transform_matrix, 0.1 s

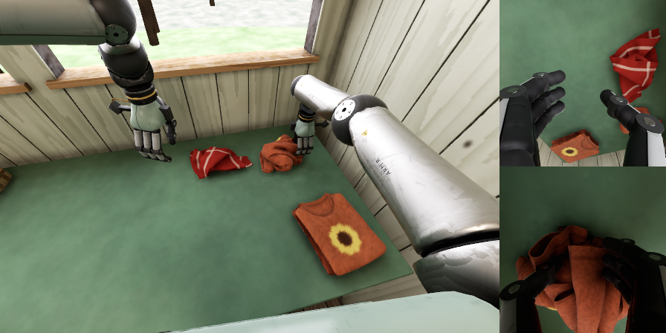R 723 -297 51, -1 0 -100, -100 -3 1, 50, tips 0 -35 145, 23 33 146, 0 33 146, -23 32 146. L 544 172 268, 0 0 -100, 94 -35 0, 45, tips 0 32 145, 23 -30 146, 0 -31 146, -23 -31 146. Base. Head -7 49. Camera 134 -9 633, 65 -8 -76, -12 -99 0
right matrix: 0.033 -0.999 -0.014 0.723 -0.999 -0.033 -0.002 -0.297 0.002 0.014 -1.000 0.051; gripper: 0.050; thumb: 0.000 -0.035 0.145; index: 0.023 0.033 0.146; middle: 0.000 0.033 0.146; ring: -0.023 0.032 0.146
left matrix: 0.350 0.937 -0.004 0.544 0.937 -0.350 0.001 0.172 -0.001 -0.005 -1.000 0.268; gripper: 0.045; thumb: 0.000 0.032 0.145; index: 0.023 -0.030 0.146; middle: 0.000 -0.031 0.146; ring: -0.023 -0.031 0.146
base: 0.000 0.000 0.000
head: -0.120 0.851

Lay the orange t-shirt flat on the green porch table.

right matrix: 0.033 -0.999 -0.013 0.722 -0.999 -0.033 -0.002 -0.296 0.002 0.013 -1.000 0.048; index: 0.023 0.032 0.147; ring: -0.023 0.033 0.146
left matrix: 0.350 0.937 -0.005 0.544 0.937 -0.350 0.002 0.173 0.001 -0.005 -1.000 0.267; thumb: 0.000 0.032 0.144; middle: 0.000 -0.030 0.146
